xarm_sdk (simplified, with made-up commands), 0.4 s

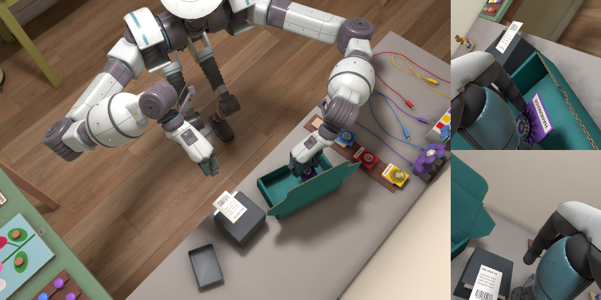R 724 -228 1190, 18 4 -98, 97 18 18, 22, tips 21 29 153, 22 87 155, 9 54 94. L 816 86 1007, 25 0 -97, 0 100 0, 34, tips 22 -19 153, 22 -93 154, 8 -54 84. Base. Camera 1204 -339 2274, -41 15 -90, 46 89 -6
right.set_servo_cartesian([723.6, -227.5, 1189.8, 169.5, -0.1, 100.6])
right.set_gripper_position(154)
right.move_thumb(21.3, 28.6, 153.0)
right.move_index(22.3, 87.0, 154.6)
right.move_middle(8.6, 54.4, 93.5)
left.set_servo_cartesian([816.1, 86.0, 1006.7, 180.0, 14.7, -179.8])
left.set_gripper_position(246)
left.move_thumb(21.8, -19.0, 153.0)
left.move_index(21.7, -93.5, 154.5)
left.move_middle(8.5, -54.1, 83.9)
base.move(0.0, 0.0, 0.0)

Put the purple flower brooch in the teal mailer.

right.set_servo_cartesian([723.5, -227.1, 1189.4, 169.5, -0.2, 100.7])
right.move_thumb(20.7, 28.0, 152.7)
right.move_index(21.6, 87.5, 154.6)
right.move_middle(8.5, 55.1, 93.2)
left.set_servo_cartesian([833.8, 61.5, 947.8, 180.0, 14.7, -179.8])
left.set_gripper_position(141)
left.move_thumb(22.2, -24.6, 152.4)
left.move_index(22.4, -88.0, 153.9)
left.move_middle(8.4, -54.2, 83.8)
